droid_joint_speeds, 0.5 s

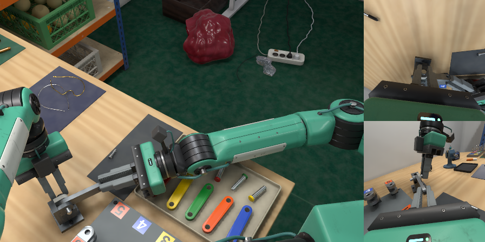R joints 77 -23 -90 78 -113 11 10, 341 500 50, -15 98 -14, 99 15 1, 12. L joints 15 122 -30 104 127 -91 24, 329 598 54, -29 -16 -94, 48 -88 0, 14. Torso joints 409. Camera -81 383 740, 64 -7 -77, -12 -99 0

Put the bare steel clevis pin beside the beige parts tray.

[0.00, 0.00, 0.00, 0.00, -0.01, 0.00, 0.01, 0.92, -0.19, -0.09, 0.21, -0.18, -0.03, -0.07, -0.02, 0.91, 0.001]
